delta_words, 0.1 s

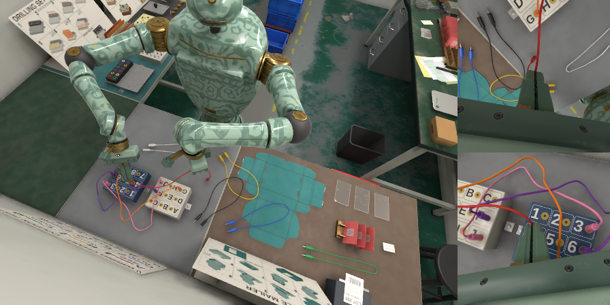R -333 774 274, 10 79 -60, -99 0 -16, 1. L -66 671 283, 0 100 0, -33 0 95, 2. Base. Camera 875, 5 89 45, 100 -6 0

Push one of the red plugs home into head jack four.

R right 6 up 16 away 2 close 1 L right 0 tipaway 0 close 1 B500500500
